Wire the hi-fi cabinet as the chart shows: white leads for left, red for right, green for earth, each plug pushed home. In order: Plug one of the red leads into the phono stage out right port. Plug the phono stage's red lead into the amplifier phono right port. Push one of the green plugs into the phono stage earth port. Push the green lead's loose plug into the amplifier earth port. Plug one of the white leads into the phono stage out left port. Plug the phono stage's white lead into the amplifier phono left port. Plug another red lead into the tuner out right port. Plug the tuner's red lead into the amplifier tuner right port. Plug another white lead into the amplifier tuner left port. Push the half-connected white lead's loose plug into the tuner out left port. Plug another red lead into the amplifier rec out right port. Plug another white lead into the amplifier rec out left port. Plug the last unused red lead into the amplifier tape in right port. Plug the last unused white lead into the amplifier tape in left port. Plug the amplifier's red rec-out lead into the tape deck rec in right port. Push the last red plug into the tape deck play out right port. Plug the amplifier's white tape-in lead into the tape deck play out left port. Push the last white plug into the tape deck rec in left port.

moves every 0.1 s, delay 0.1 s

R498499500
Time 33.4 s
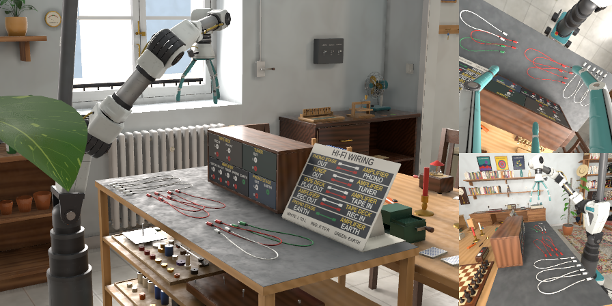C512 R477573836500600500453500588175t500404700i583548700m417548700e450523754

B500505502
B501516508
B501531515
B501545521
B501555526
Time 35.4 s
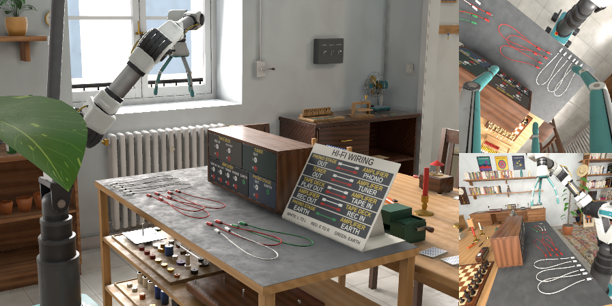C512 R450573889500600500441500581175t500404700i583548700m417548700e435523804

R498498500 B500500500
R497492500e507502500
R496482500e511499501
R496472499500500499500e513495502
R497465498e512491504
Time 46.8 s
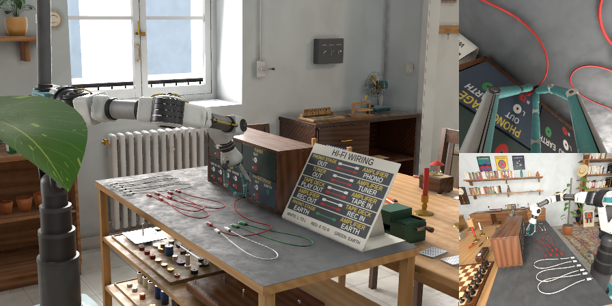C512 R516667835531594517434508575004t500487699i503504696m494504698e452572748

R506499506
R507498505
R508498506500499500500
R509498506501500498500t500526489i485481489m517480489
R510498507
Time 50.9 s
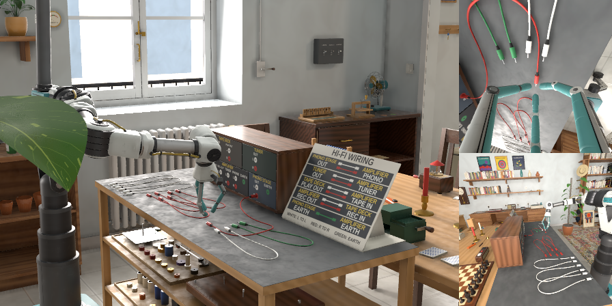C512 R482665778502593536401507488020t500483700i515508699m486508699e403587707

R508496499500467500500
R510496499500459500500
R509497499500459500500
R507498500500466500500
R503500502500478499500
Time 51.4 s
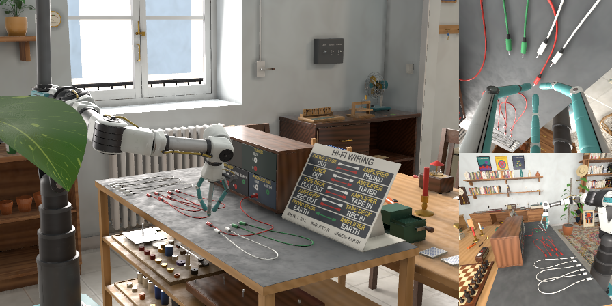C512 R484664777488593534413507451020t500483700i515508699m486508699e414585712

R499501502
R497501502
hold
hold
hold
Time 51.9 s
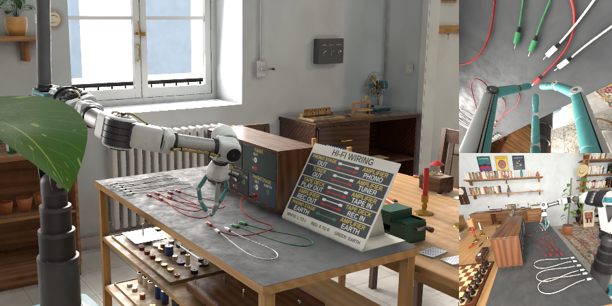C512 R485665777482593532424507435020t500483700i515508699m486508699e418583714

R498515500500499500500
R497530500
R498537500
R498532500
R498520500
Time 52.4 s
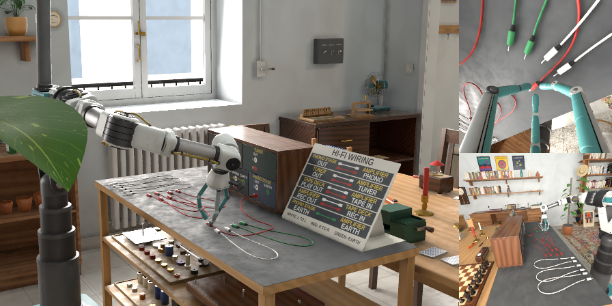C512 R485675777481593531425507434020t500483700i515508699m486508699e421582716

R498510500
hold
Ri504502503
R498502501i506502504
hold
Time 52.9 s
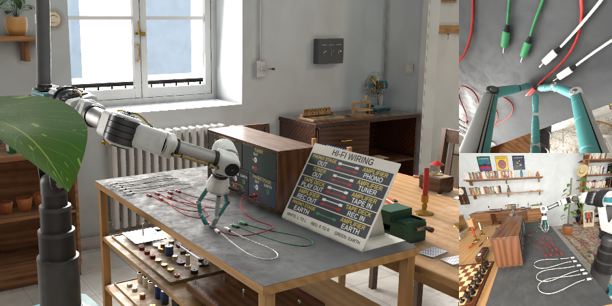C512 R485677777482593531425507434017t500483700i509507697m486508699e421582716

Ri509503505
Ri510504505
Ri511504505
Ri512505505
Rt500505500i504500503m503498500
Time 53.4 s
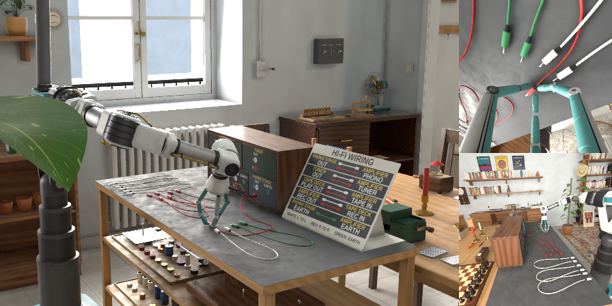C512 R485677777482593531425507434017t500483700i509506698m486508699e421582716

Rt500506500i500499502m504498500
Rt500501500m504498500
Rt500504498i501499501m503498499
Rt500518493i487490494m517490492
Rt500529488i472482485m531482483
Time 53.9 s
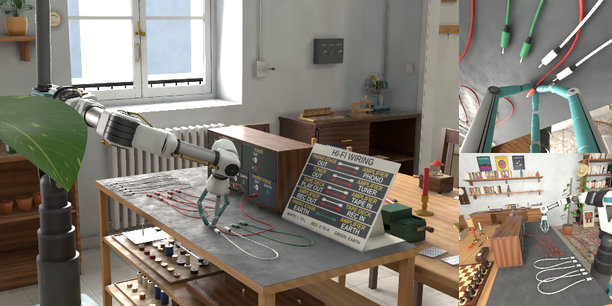C512 R485677777482593531425507435010t500486700i507505697m491506699e421582716

R498499501t500534484i465478479m535478479
R497493500i466477479m530477481
R497485501m530476481
R498473502500502500500t500527489i473481484m528480484
R498461508500506500500t500522492i479484489m522484488
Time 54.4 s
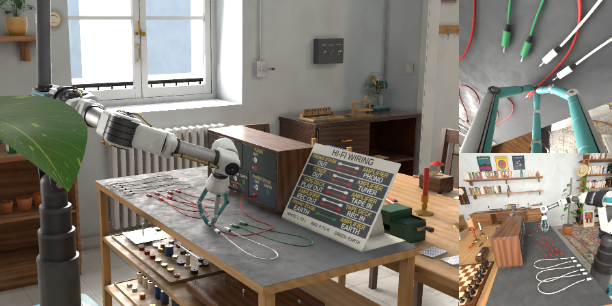C512 R484674777482593531425507435004t500489698i503506697m496506697e420582715

R498448519500515500500
R497441534500525500500i479484488
R497442551500534500500
R497450566500539500500
R497461578500542500500
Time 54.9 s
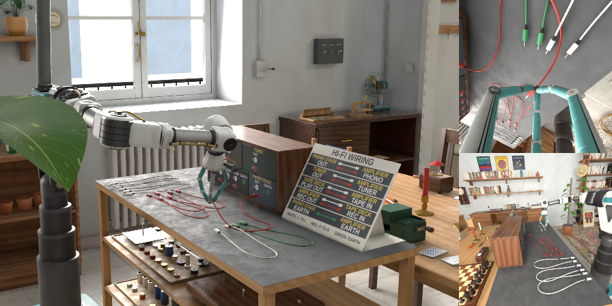C512 R485656789491593535410508458005t500489698i504506697m496506697e417582713

R498472585500543501500
R498482589501543501500
R499491591501543500500
R500499592501542500500m522483487
R501506593501542500500
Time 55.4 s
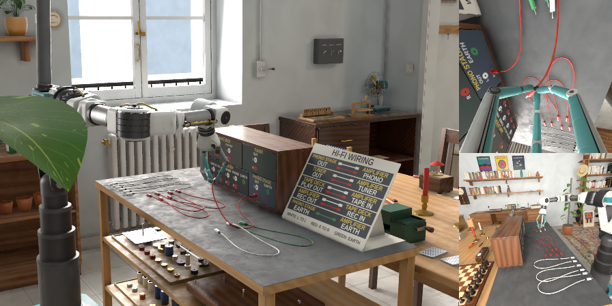C512 R486647822511594533401507513005t500489698i504506697m496506697e428577721

R503513592501541500500
R505520590501540499500
R506528585501539499500i477483487m524482486
R508533576501535499500t500526489i474481484m528480483
R509536561501525499500t500530487i470479481m530478481e532488576
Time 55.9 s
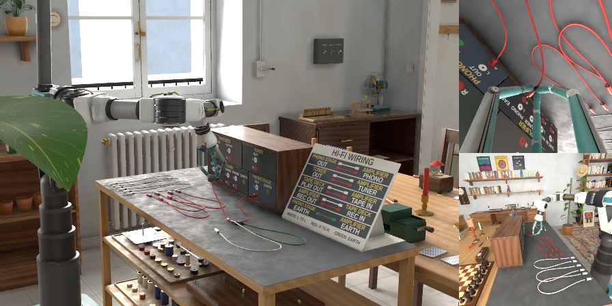C512 R490655856527594522422508562005t500489698i504506697m496506697e453572750

R510533544501516499500t500531486i467478479m533477479e521490558
R508526526e511494535
R507519513e506502520
R506510507t500526489i473481484m528480483
R504505503t500521493i479484489m522483488
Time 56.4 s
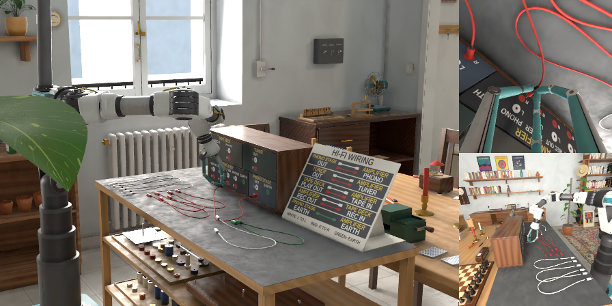C512 R494666870531593517435508576004t500489698i503506697m496506697e462570773

R502500503t500521492
Ri479484488
Rt500522492
hold
hold
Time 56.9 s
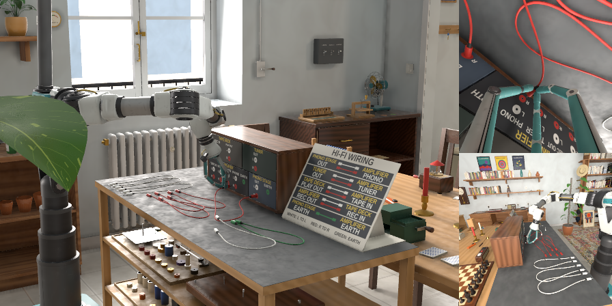C512 R495667871531593517435508576005t500489698i504506697m496506697e462570774

R502498502499503504500
R505498503498505508500
R507498505497505509500
R507498505498503506500
R508498505
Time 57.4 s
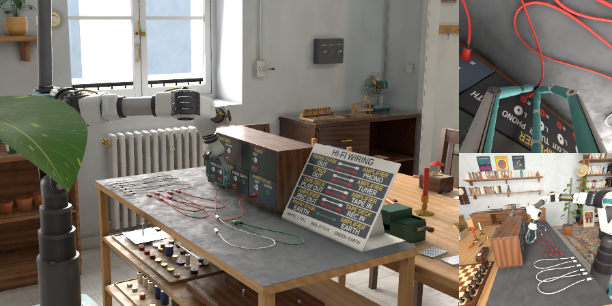C512 R496667871525596514438505578005t500489698i504506697m496506697e463570777

R508498506500501500500
R509499506502500496500
R509500506504500493500
R509499506505500492500
R510498506504500492500t500524491i476483487m523483487
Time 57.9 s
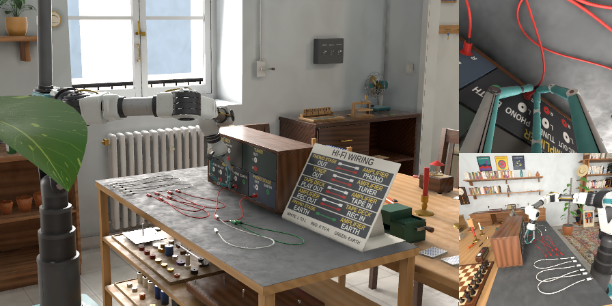C512 R500668873528595516439505579005t500488698i504506697m496506697e463571779

R508498506503500495500t500527489i472481484m527480484
R507498505t500530487i467479480m530478481
Rt500531486i465478478m531477479
Ri465478479
Rt500530487
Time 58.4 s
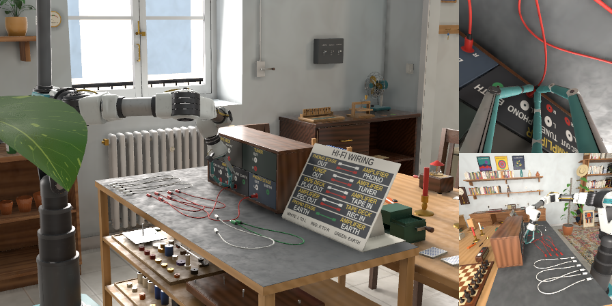C512 R502668874532593518439506579004t500489698i505506697m498507697e463571779

hold
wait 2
R500498501t500521492i475484486m522483487
R497498499t500506498i492495497m507495497
R494493498t500499500i501500500m499500500
R492487496500499499500t500499500i501500500m499501500
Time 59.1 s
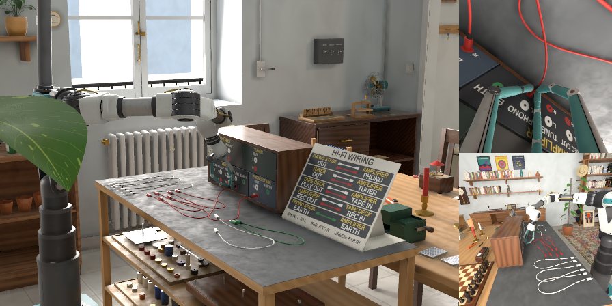C512 R502668874532593518439506579006t500488698i506507697m497507698e463571778

R491480489500494499500t500499500i502500500m499501500
R491475480500487500500t500498500i503502500m497502500
R494472461500475500500t500498501i505502501m494501501e482497443
R498470442499465500500t500497501i505501501m493500501
R502473425499457500500i504500501m494500501
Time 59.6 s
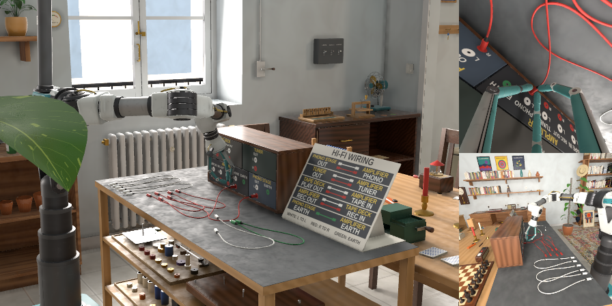C512 R499660867529593523427506568014t500486699i511508698m491509698e461570769

R505476415500454500500i503500501m496500501
R508482411500452500500
R510486409500452500500
R511490409500452499500t500499500
R511494409500453499500
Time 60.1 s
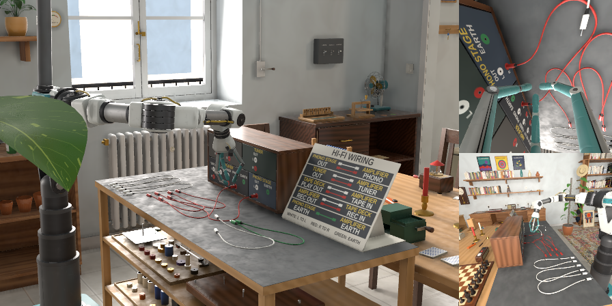C512 R501652834510593535401506513020t500484699i514508699m486508699e445575738

R511498409500453499500
R511503410500452499500
R511510413500452499500
R511517419500454499500
R508522435500463499500
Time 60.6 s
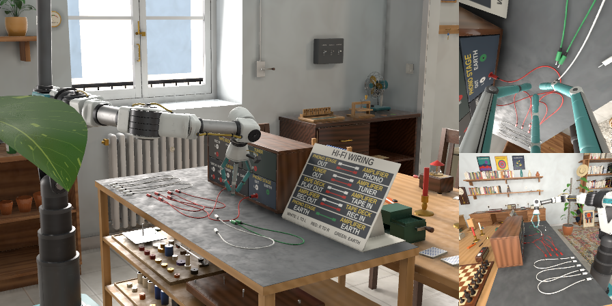C512 R505654799488593535413507452020t500483699i514508699m486508699e436578728

R504525453499474499500
R500523471499485499500
R499519485
R497513495
R497508500
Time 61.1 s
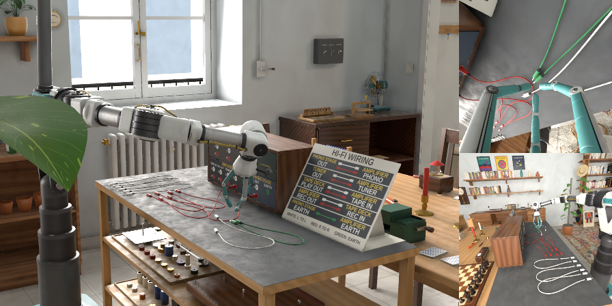C512 R506663783479593530430507429020t500483699i514508699m486508699e438579730

R497504501
hold
hold
hold
hold
R499504492493503500500t500494500i505503500m494503500
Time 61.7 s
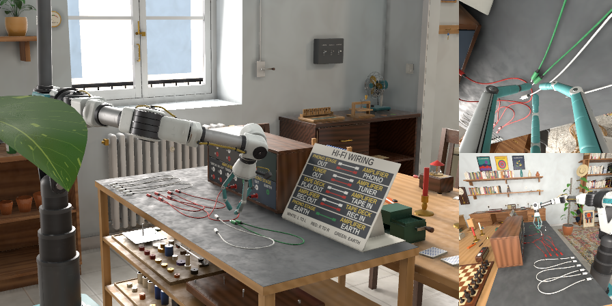C512 R506665783479593529430507429020t500483699i514508699m486508699e438580730

R500509484486506499500
R502515483480507499500
R503518487479506499500
R503518493481505499500
R502517497484504499500
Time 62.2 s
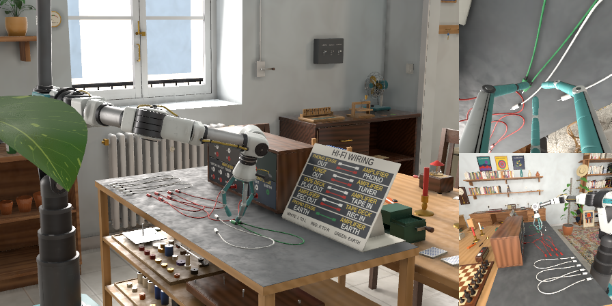C512 R507670777481597512426494433032t500477699i519511699m480511699e440579732

R501512500
R501507501494501499500
R504503504
R506501507
R507499508
